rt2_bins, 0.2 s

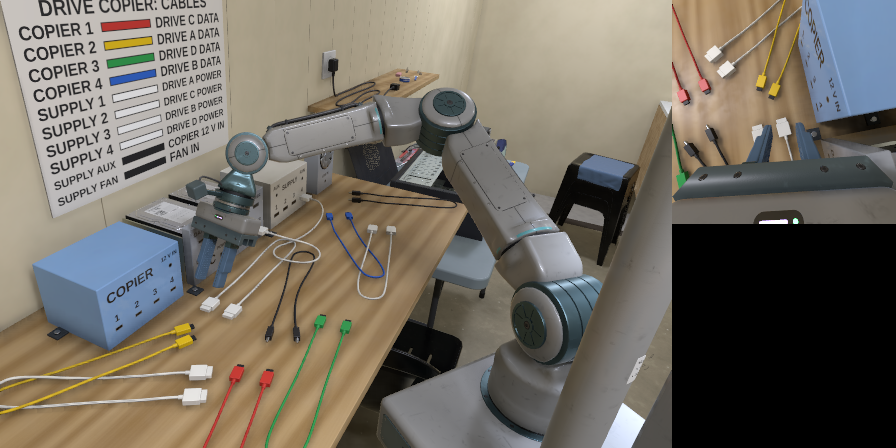R 460 394 59, -23 41 -89, 87 49 0, 33. Base. Camera -248 565 548, 76 -45 -47, -48 -88 6

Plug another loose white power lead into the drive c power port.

0 128 128 124 128 128 128 179 128 128 128
